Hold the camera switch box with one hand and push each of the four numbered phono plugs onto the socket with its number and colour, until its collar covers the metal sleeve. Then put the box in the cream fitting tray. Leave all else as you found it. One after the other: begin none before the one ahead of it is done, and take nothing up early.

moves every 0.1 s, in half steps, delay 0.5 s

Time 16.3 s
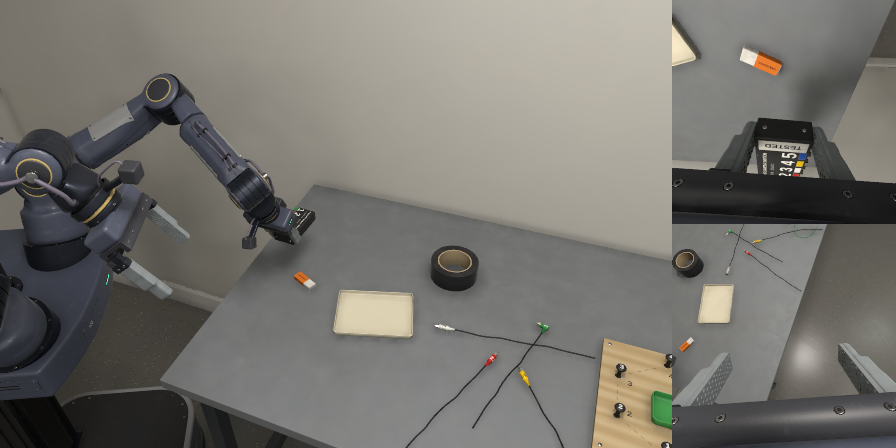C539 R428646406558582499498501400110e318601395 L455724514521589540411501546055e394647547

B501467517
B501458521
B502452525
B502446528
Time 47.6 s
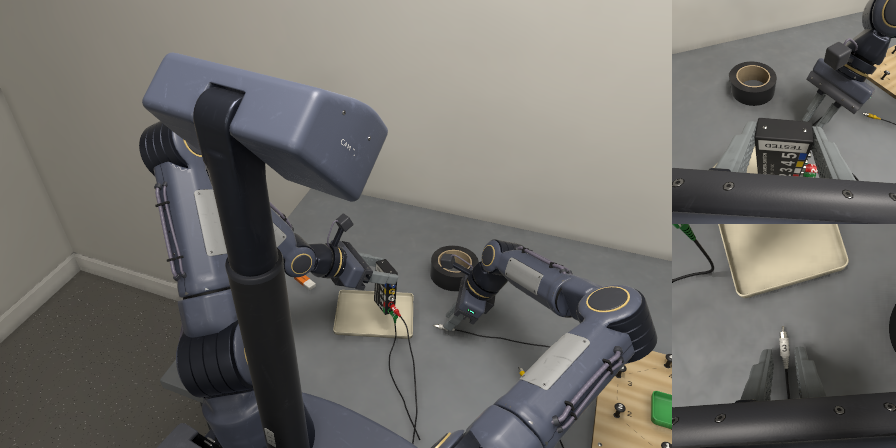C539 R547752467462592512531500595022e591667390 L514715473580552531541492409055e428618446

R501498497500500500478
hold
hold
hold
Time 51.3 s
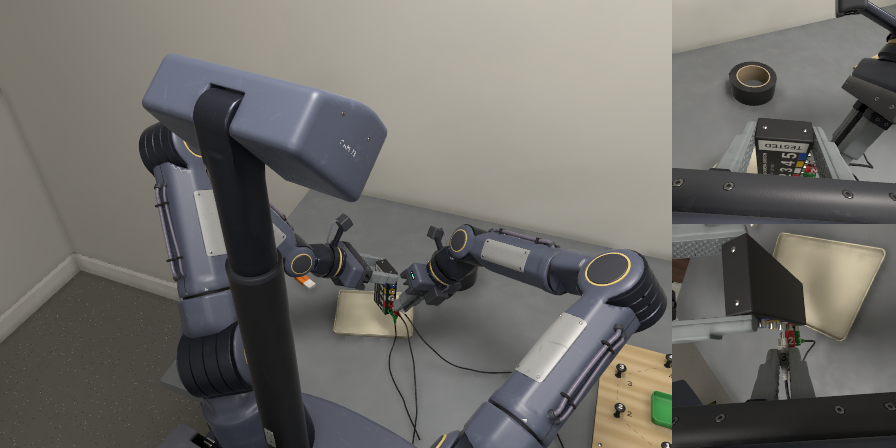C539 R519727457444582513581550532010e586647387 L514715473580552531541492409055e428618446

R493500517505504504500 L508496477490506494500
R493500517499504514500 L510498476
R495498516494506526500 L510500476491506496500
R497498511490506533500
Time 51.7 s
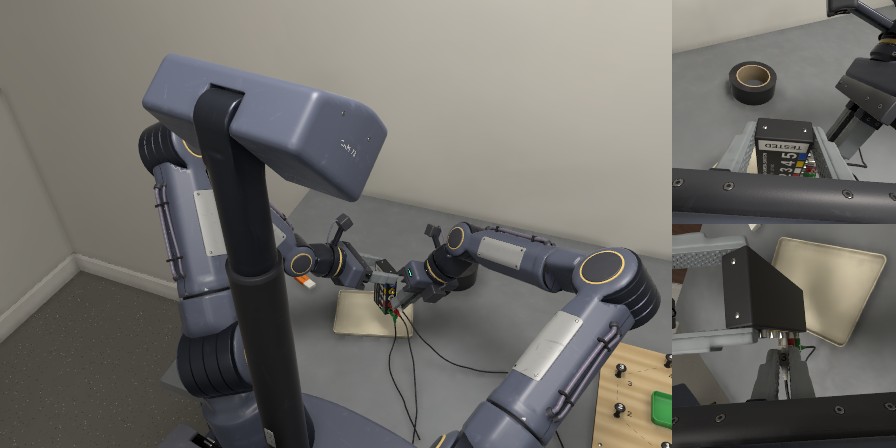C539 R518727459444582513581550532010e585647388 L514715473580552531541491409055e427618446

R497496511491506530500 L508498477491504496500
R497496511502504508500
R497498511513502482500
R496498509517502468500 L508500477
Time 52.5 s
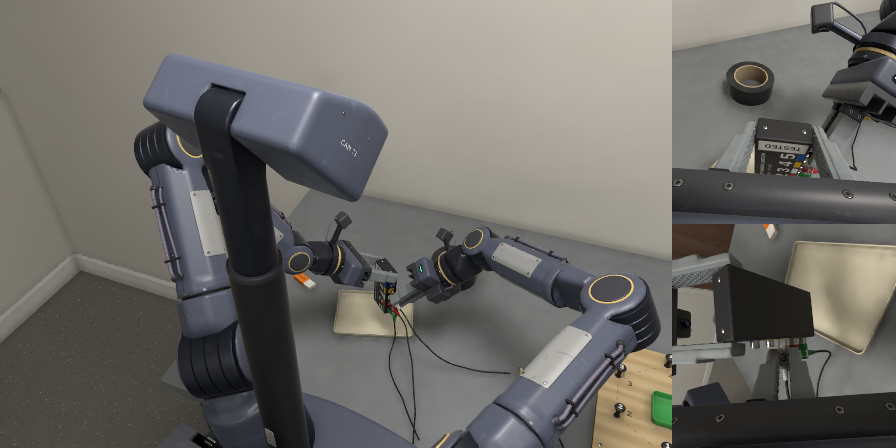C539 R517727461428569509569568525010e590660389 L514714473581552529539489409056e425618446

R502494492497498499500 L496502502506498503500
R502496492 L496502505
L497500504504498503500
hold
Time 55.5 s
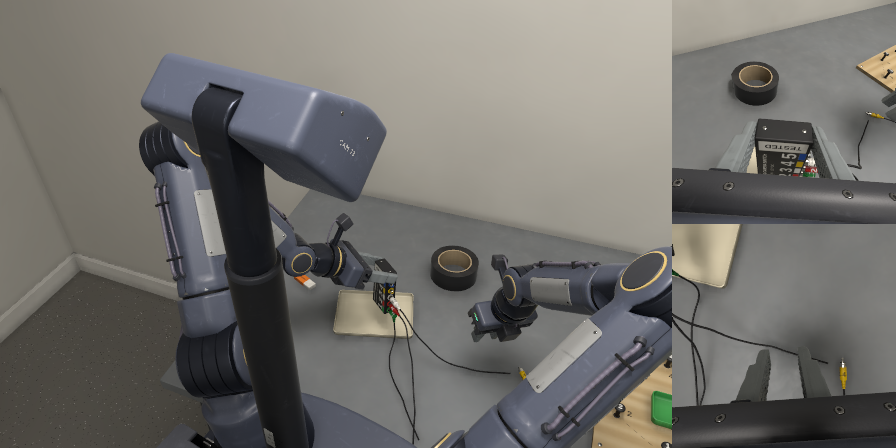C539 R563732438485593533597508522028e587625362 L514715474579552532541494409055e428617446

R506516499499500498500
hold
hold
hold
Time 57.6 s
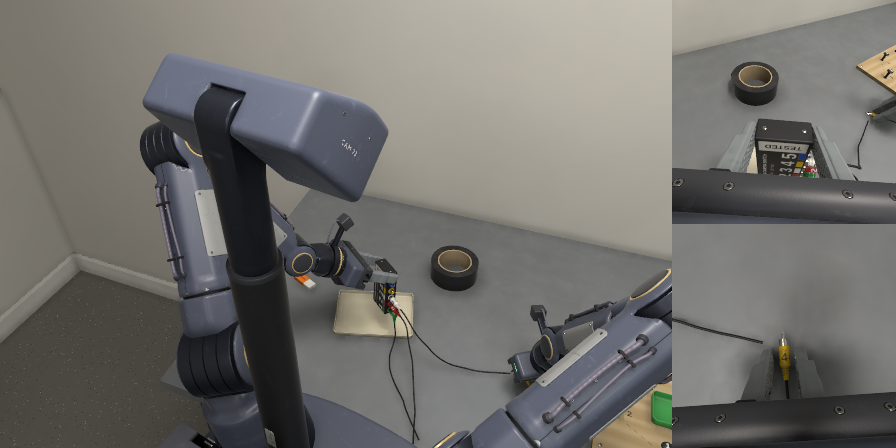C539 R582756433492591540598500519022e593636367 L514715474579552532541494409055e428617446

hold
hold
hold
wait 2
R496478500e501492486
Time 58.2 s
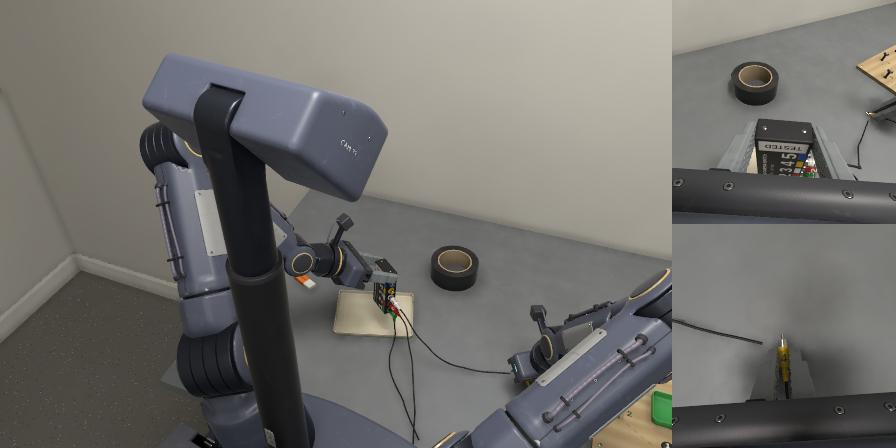C539 R582756433492592540598500519010e593637367 L514715474579552532541494409055e428617446

R489456501e499482473
R465436507497498504500
R438426515495496507500
R418424524493494508500
R402430528491490509500
R396440531491488514500
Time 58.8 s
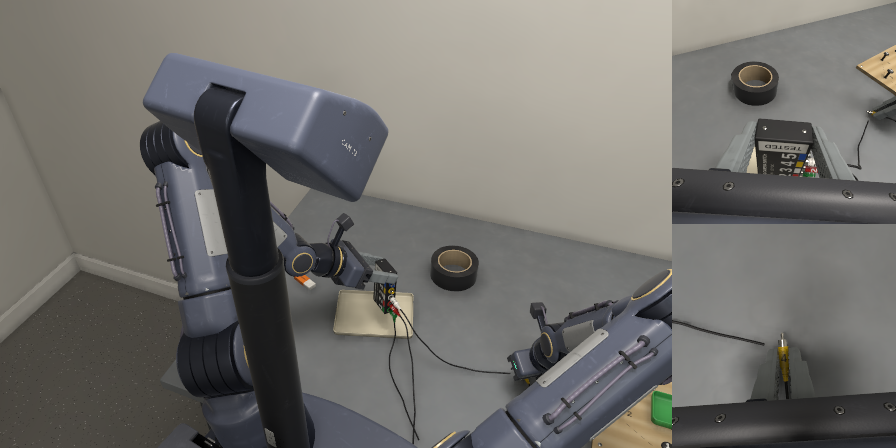C539 R581753433493591540598500518010e593636366 L514715474579552532541494409055e428617446

R395446532492488518500
R396454531489488531500
R400460529485486540500
R402464533485486544500
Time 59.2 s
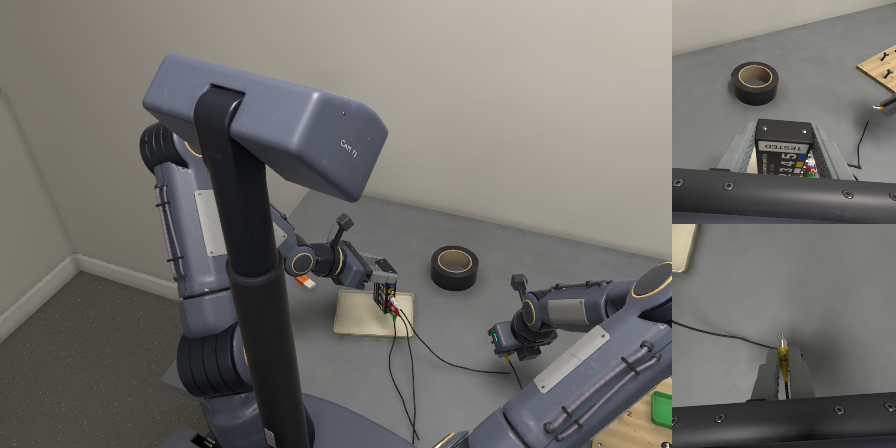C539 R567738437487592536597505522010e590629362 L514715473579552532541494409055e428617446

R399468536487488539500e517568552
R410480540492492527500
R426494540496496514500
R449504532498498505500
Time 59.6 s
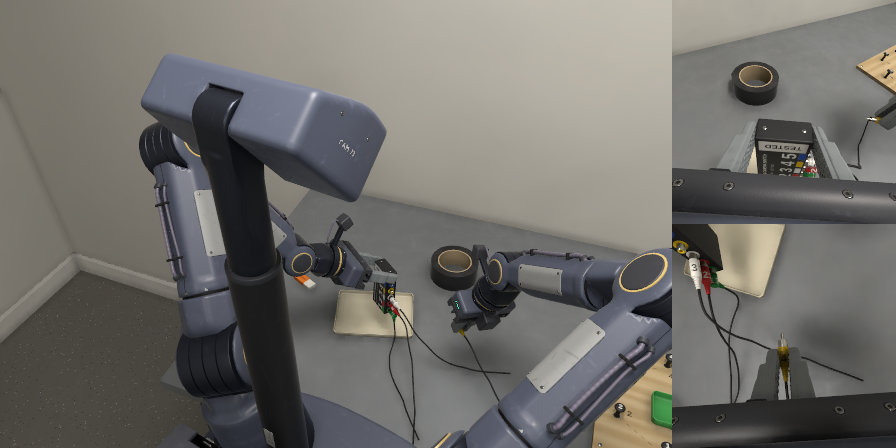C539 R545727444468591526593524529010e588629367 L514715474579552532541494409055e428617446

R469510523
R486506512
R497502504
hold
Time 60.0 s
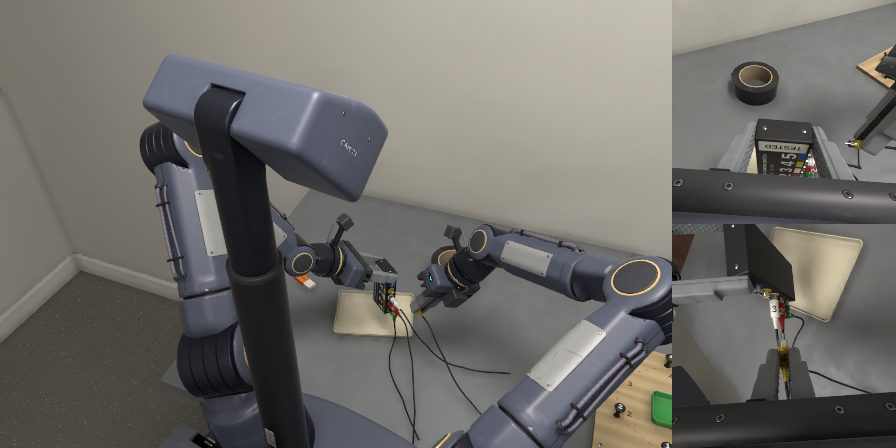C539 R525721452445582515581548533010e591642377 L514715474579552532541494409055e428617446

hold
hold
hold
R500498496
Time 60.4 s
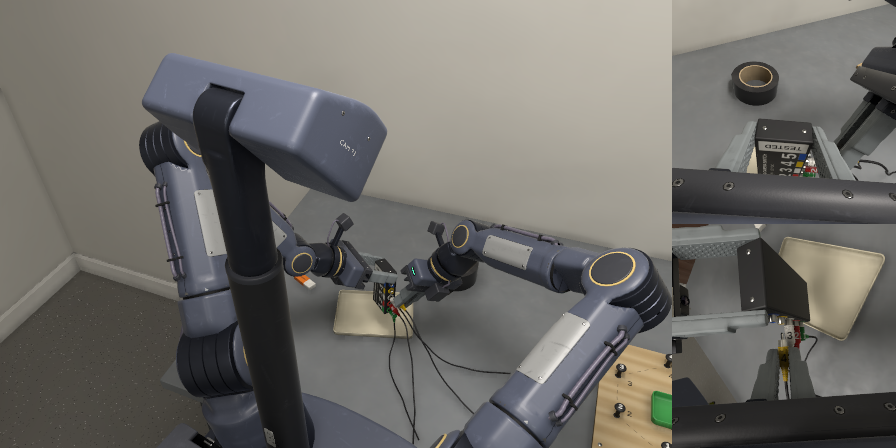C539 R519723457444582514581549533010e587645385 L514715474579552532541494409055e428617446

hold
R501498497
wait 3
R498496501
R498496505
R497496506
R497498506
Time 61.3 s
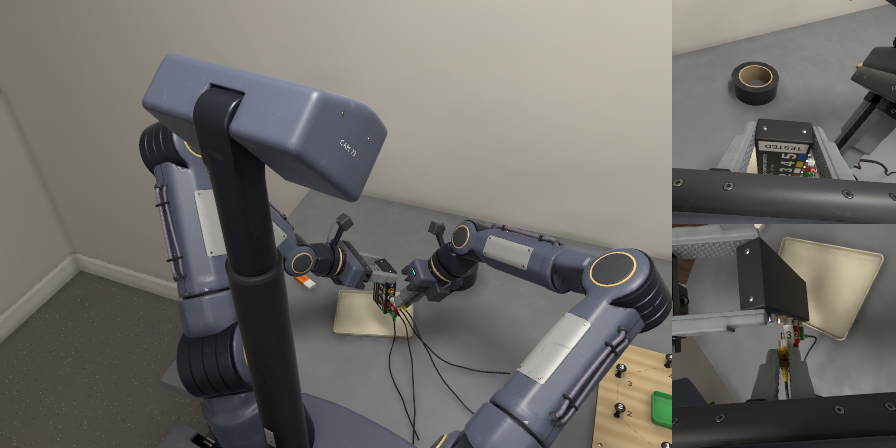C539 R519723457444582514581549533010e587645385 L514715474579552532541494409055e428617446

R497500506
R497500506
R495500507 L501498497
R495498507 L502498495499502498500
R494498510503502501500 L502498492496502497500
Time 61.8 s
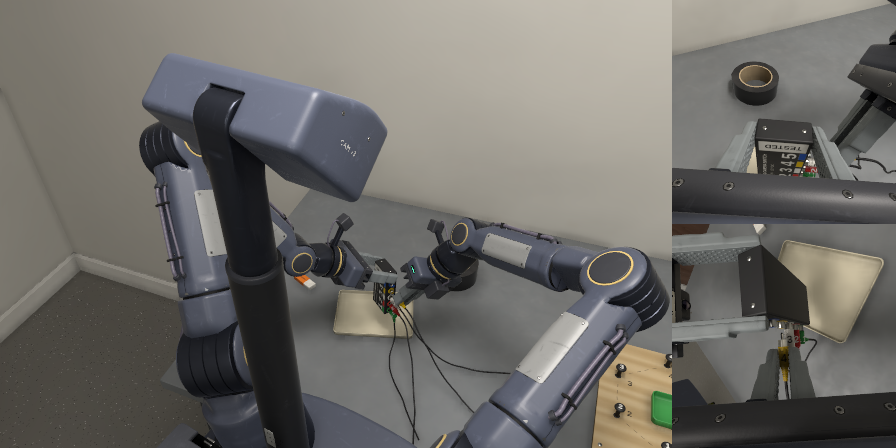C539 R519723458444582514581549533010e586645386 L514715474579552532541494409055e428617446

R493498513505502502500 L502496487494504497500
R492498515505502502500 L507496483491504496500
R492500518505504504500 L510496476491506496500
R492500518500506516500 L512498475491506496500
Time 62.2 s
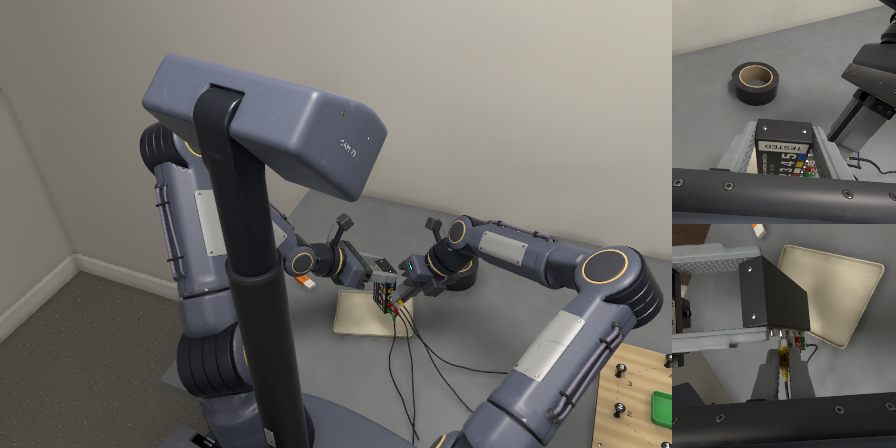C539 R518723460444582514581549533010e585646387 L514715474579552532541494409055e428617446

R494498515495506528500 L508498477491506496500
R496498514492506532500 L510498476
R496496514493506529500
R495498512502504508500
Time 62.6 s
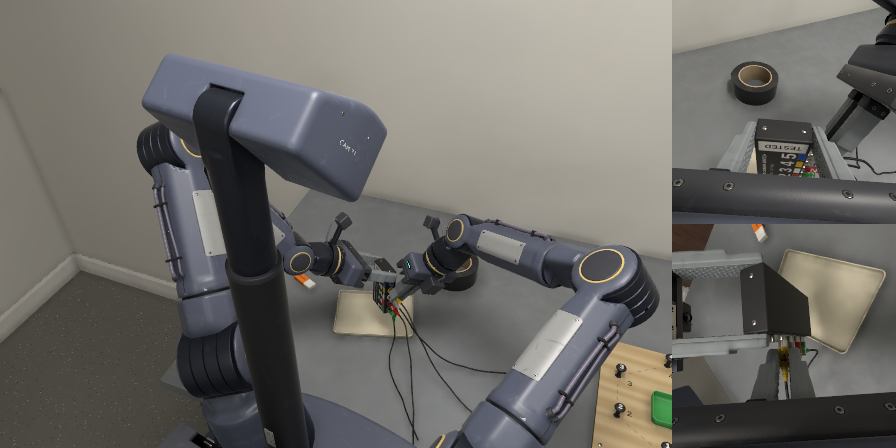C539 R517723462444581515580550533010e585646388 L514715474579552531541492409055e427618446

R495498512514504483500
R493498513520502469500
R495496512518502470500
R498496505510500481500 L508502482496502497500
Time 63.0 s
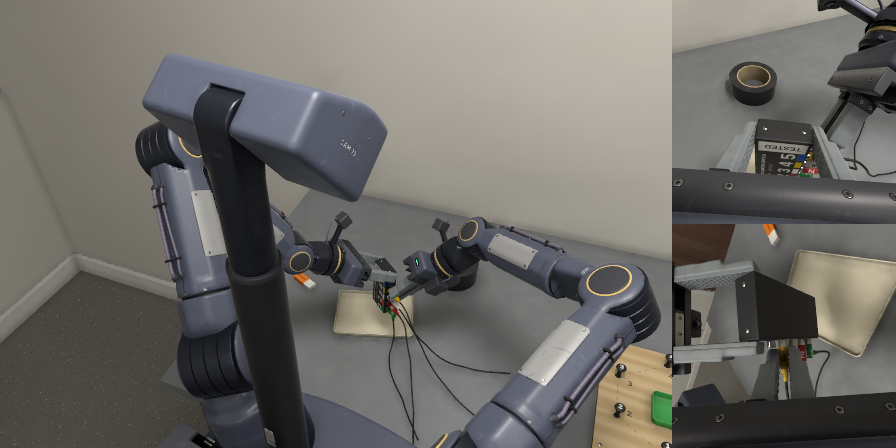C539 R517723462430571510570566528010e588655389 L514714474580552530540491409055e426618446

R501496502502500492500 L505502488500500500500
R501496497499500498500 L502502495502498504500
R502494495499498498500 L498502501504498503500
R502496492 L498500501503498501500
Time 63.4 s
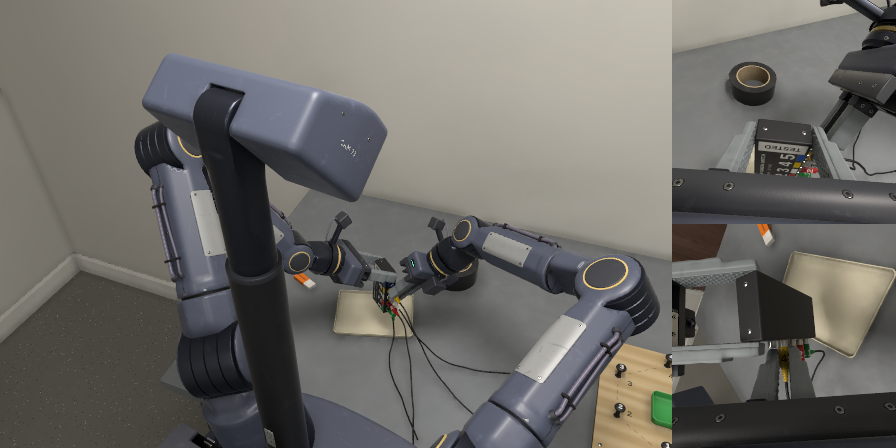C539 R516723463439578514577555532010e587651389 L514714474580552530540491409056e426618446

hold
hold
hold
R500496496498500501512
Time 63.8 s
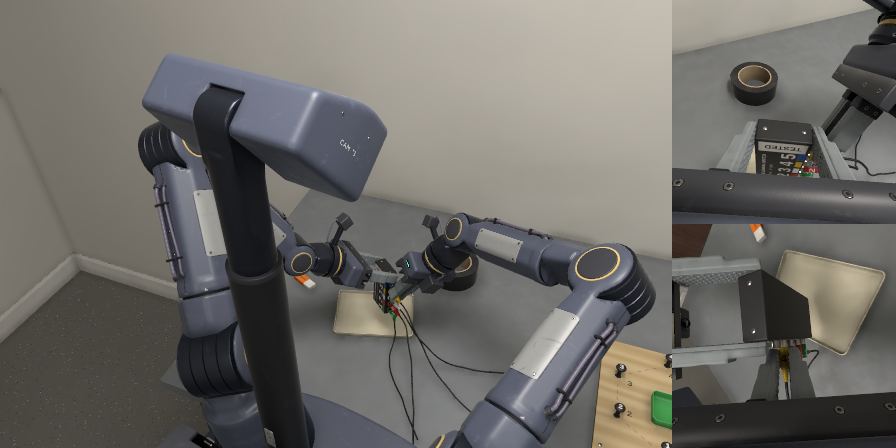C539 R517723462444582514581549533010e584646389 L514715473579552532541493409055e428617446

hold
hold
R501498497
hold
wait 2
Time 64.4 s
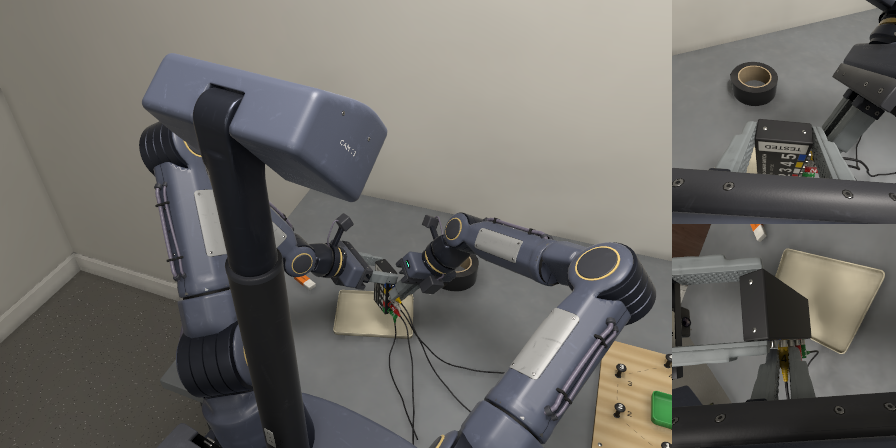C539 R517723462445582514581549533010e584646389 L514715473579552532541493409055e428617446

R514482492502500499511
R533466485503500496500
R558456469505502484500e514454449
R576456455509506470500 L501494497501500502500
R584460450514508458500 L504484500500500504500
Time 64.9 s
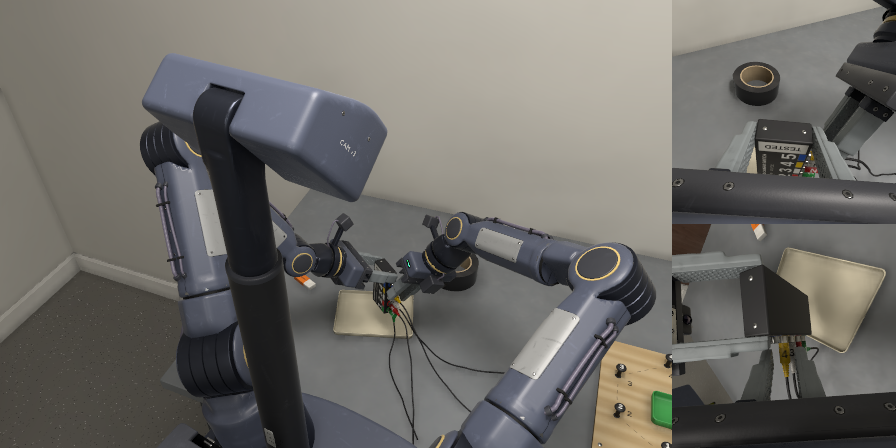C539 R517723462444582513580549533022e584646389 L514715474579552533542494409055e428617446

R583468448516508450500 L508474502501502511500
R587470446517508448500 L518484513501504527500
R593470441516510450500 L526502518501506540500
R597470436512508455500 L526518515502508549500
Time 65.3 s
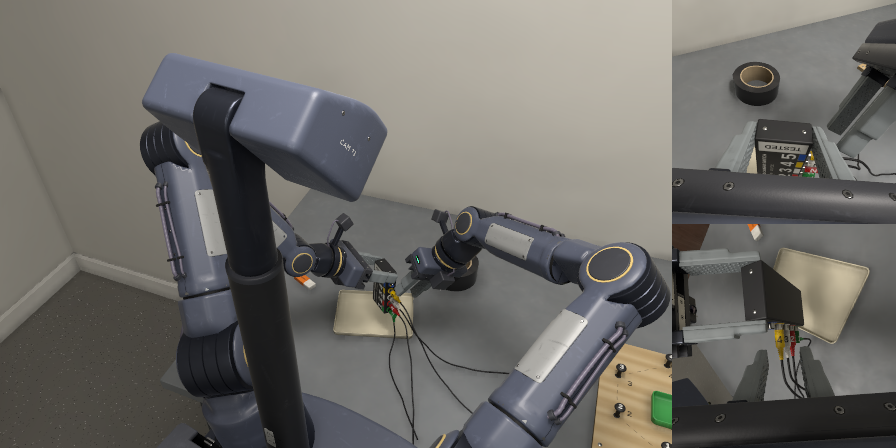C539 R524717459449584515583544533033e586640383 L514715474579552533542494409055e428617446

R597470432509508459500 L519528510502508554500
R587474435509506466500 L511534508500510555500
R573478445506504474500 L507536508499512553500
R552484458503502485500 L502538508497514554500
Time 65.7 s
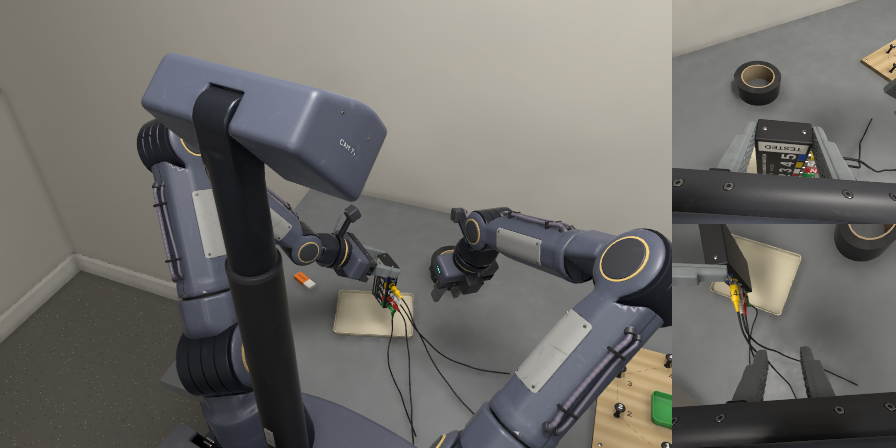C539 R543710448481594529595509531033e579620366 L516712475573560532541499409055e430613441

R534490470 L501540506497516554500
R516494484499502498500 L500538504495518553500
L499536503490516553500
L496536500487516552500
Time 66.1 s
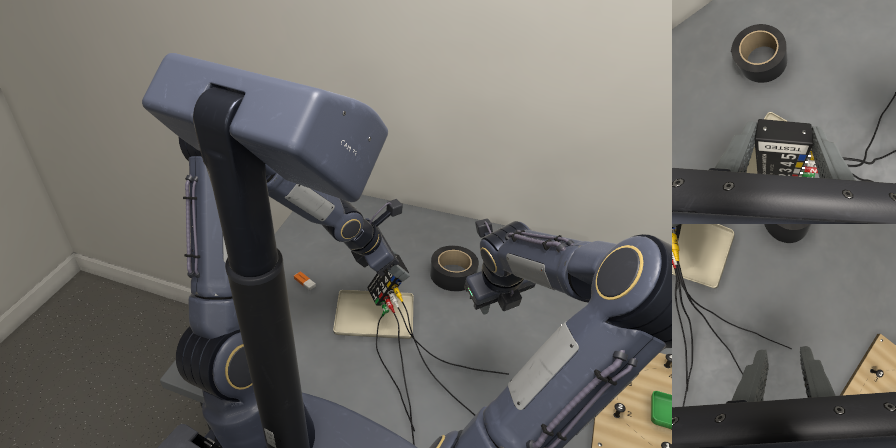C539 R561704436509593537595481526033e570607348 L521717478551581528533512406055e449609437

L493536499486514551500
L493536499486512551500
L493540499484512550500
L493544499486510542500
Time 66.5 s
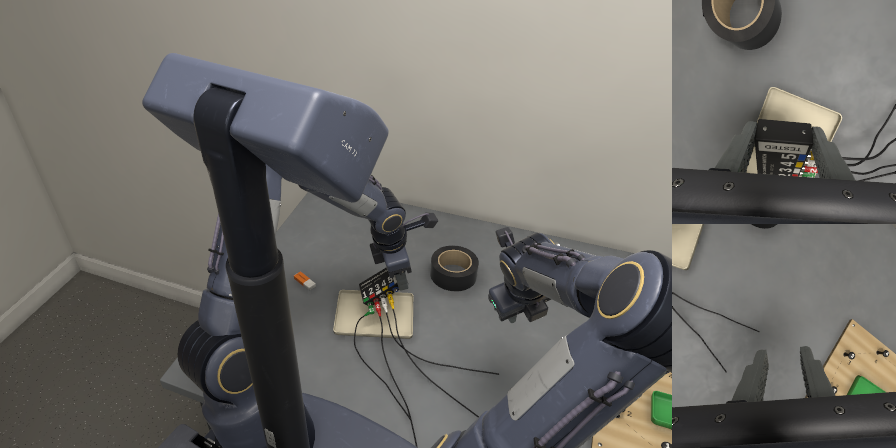C539 R572701428518591538593471524033e567605340 L522727480513597521514519403055e466614439

L494546501489508531500
L497540499493506517500
L497532499
L497516499501500502500
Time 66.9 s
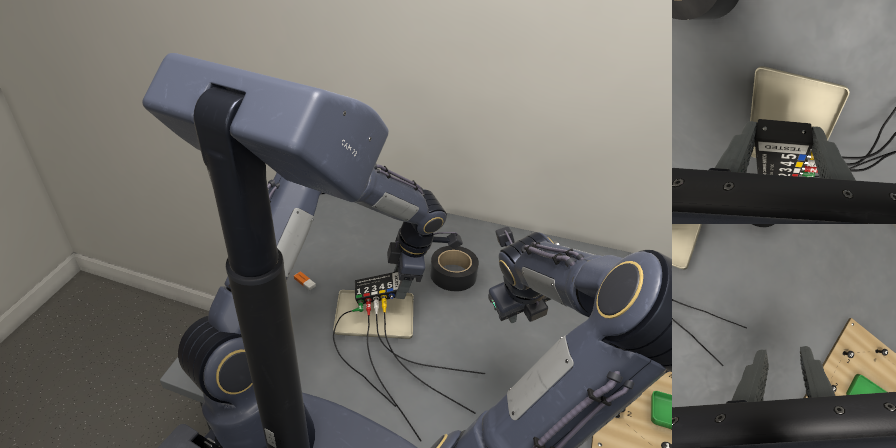C539 R572701428519591538593471523033e567605340 L521735481477597511497511401055e483627444

L497504499
hold
hold
hold
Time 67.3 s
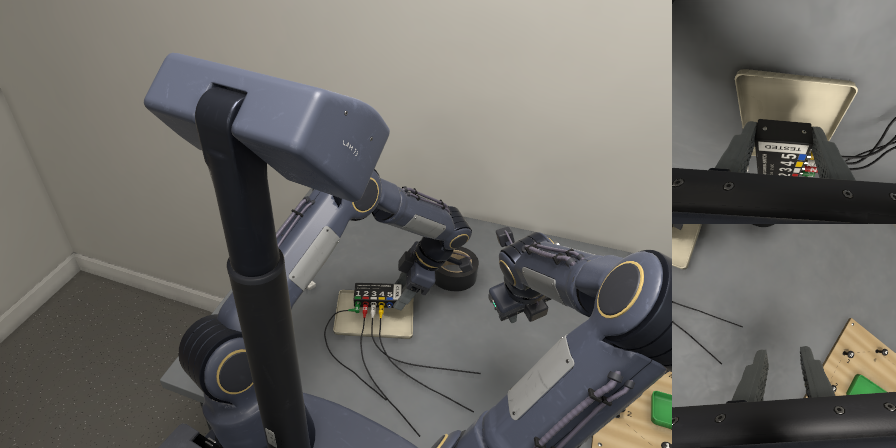C539 R572701428519591538593471523033e567605340 L520744481455589505489500401055e494642447

hold
R496498500 L497498499
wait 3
L498508496501502502500
L501520493499504503500
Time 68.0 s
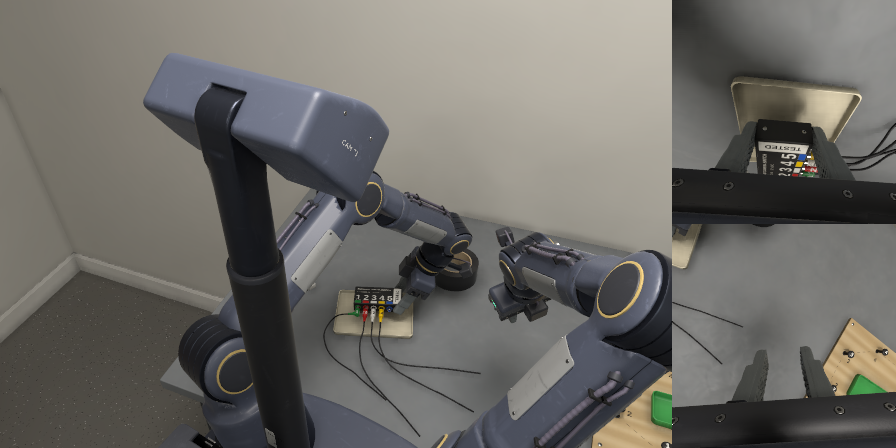C539 R572701428519591538593471523033e567605340 L520747481455589505489500401055e495644447

L501524493499504503500
L499522494501504502500
L498518496
L499514498500502500500
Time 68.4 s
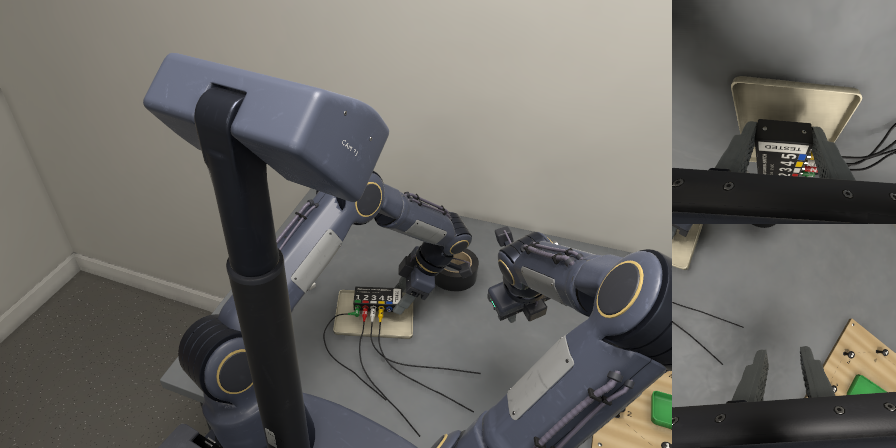C539 R571701428519591538593471523033e567605340 L520747481455589505489500401055e495644447

hold
L499500498
hold
hold
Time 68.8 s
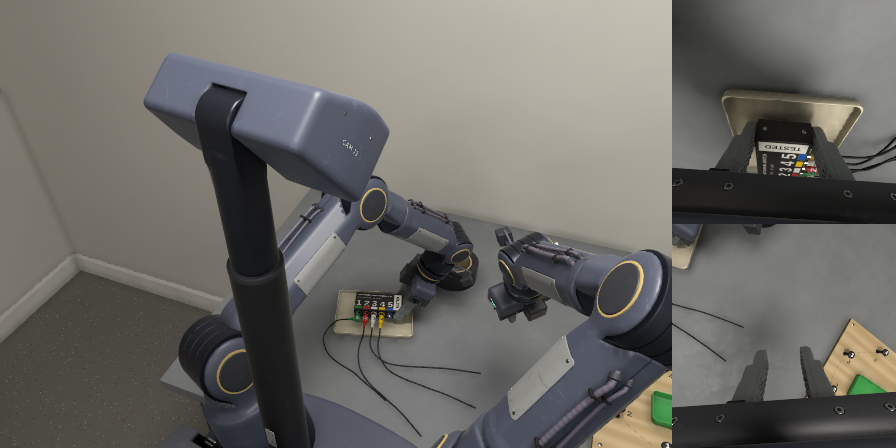C539 R571701428519591538593471523033e567605340 L520752480454588506487500401055e497647447

L497498499500500500518
hold
hold
hold
hold
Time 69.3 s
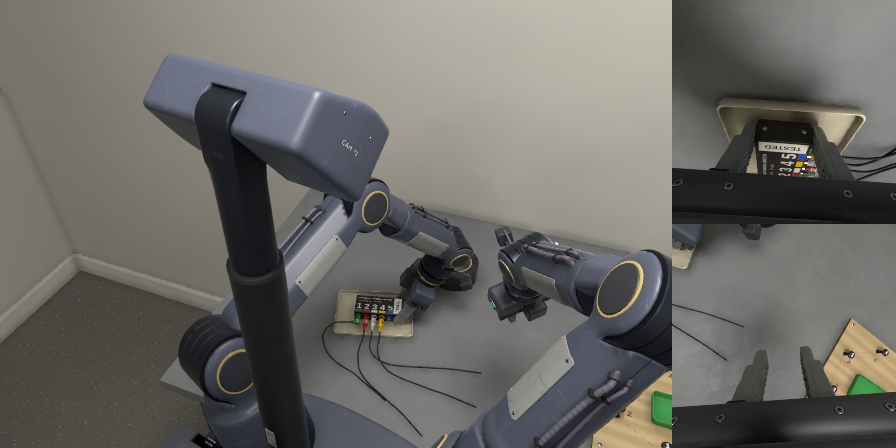C539 R571701428519591538593471523033e567605340 L521754480454588507486500401055e498648447

hold
hold
hold
L499488498
L498466496
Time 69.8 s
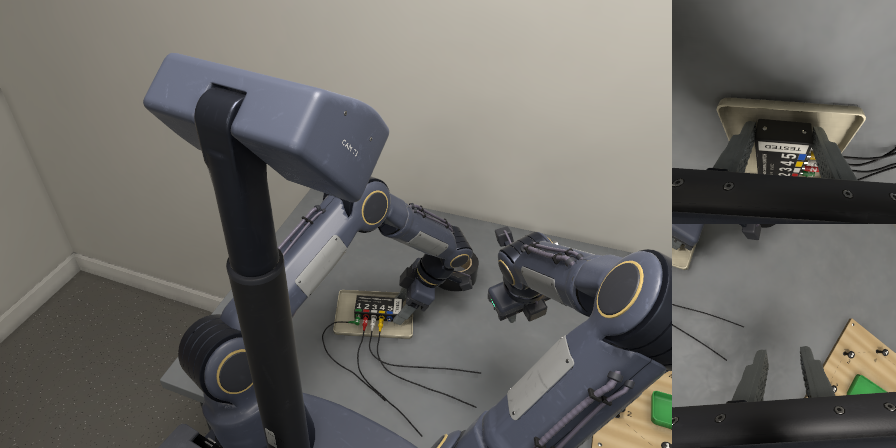C539 R571701428519591538593471523033e567605340 L520754480454588507486500401057e498648447

L497436495502500495500
L493408492505502484500
L489398488
L483400486498500505500
R500500500 L483422486494498515500
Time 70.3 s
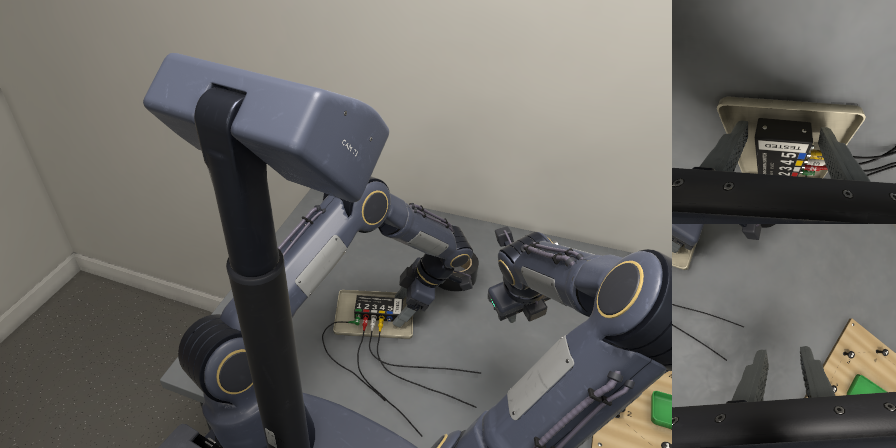C539 R571701428519591538593471523033e567605340 L520753480454588507486500401073e498648447

L490444490497498511500
L492466493
L494484497
hold
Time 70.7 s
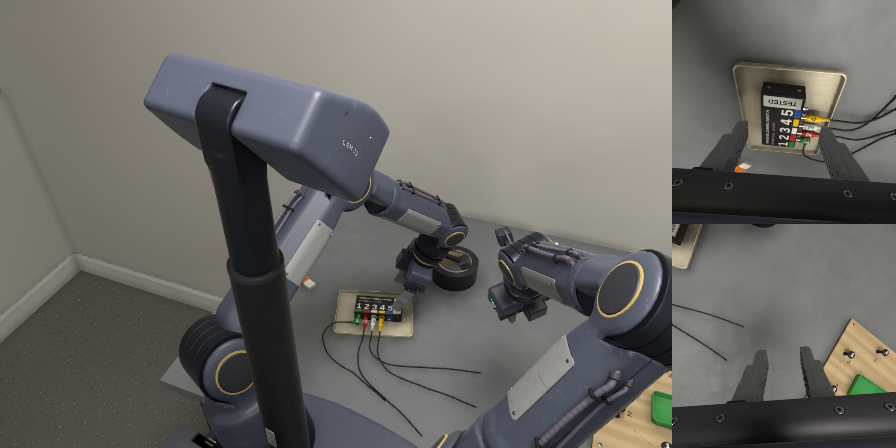C539 R571701428519591538593471523033e567605340 L519736478460591509485504401073e490632443

hold
hold
hold
hold
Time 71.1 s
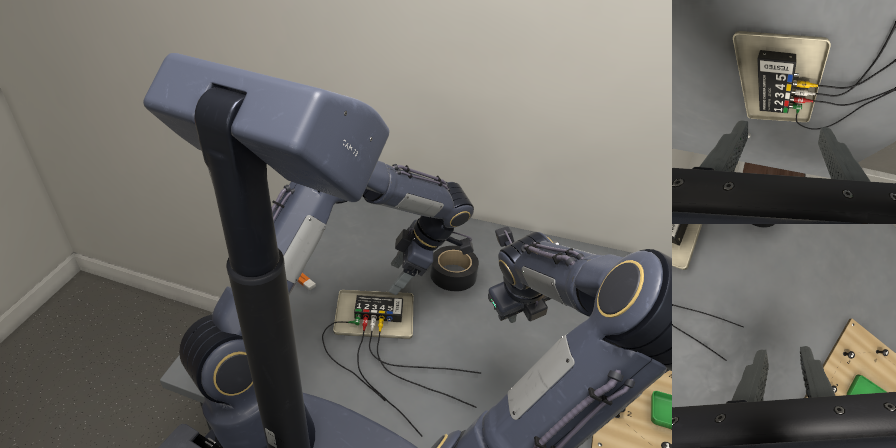C539 R572702428519591538593471523033e567605341 L517723476454589507486500401073e487627440

hold
hold
hold
hold
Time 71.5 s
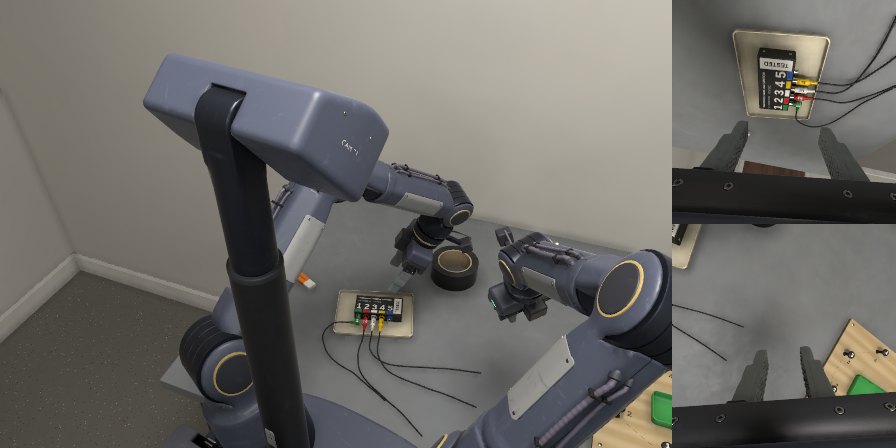C539 R572701428519591538593471523033e567605341 L517723476454588507486500401073e487627440

hold
hold
hold
hold
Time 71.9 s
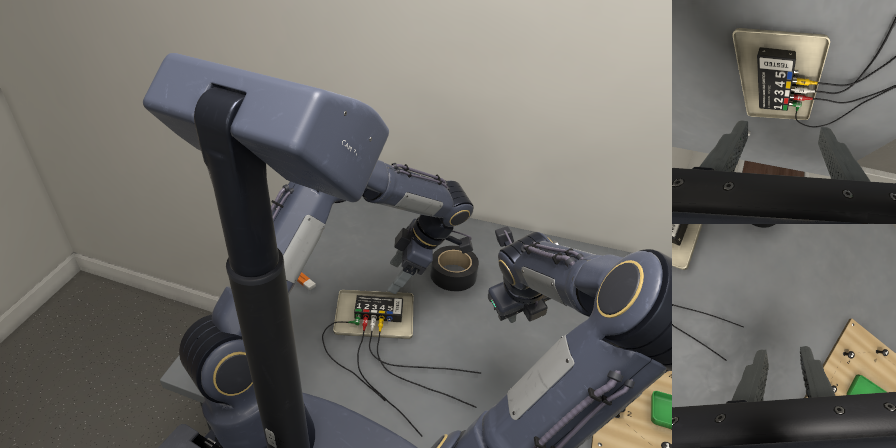C539 R572701428519591538593471523033e567605341 L517723476454588507486500401073e487627440

done
